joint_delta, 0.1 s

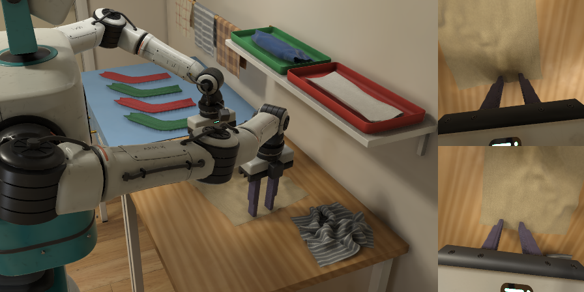R joints 75 -14 -92 30 -94 76 -57, 548 74 799, -2 8 -100, 98 20 0, 40. L joints 87 48 -112 86 -87 63 -42, 502 288 799, 1 -7 -100, -98 -20 1, 40. Torso joints 372. Base. Camera 86 -823 1554, 31 81 -50, 93 -36 0

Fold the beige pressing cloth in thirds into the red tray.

R501498500496500500498500 L516496476501512488500500 T497 B500500500
